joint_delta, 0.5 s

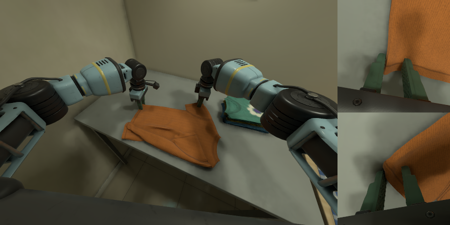R joints 115 7 -93 38 92 -82 -52, 681 -118 814, 0 5 -100, -99 11 1, 25. L joints 114 25 -90 66 84 -87 -55, 630 199 815, -1 5 -100, -99 11 2, 25. Torso joints 357. Base. Head 6 49. Camera 208 8 1256, 66 7 -75, 10 -99 0

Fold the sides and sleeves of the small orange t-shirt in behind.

R497499499498499503499500 L499499500498499501499499
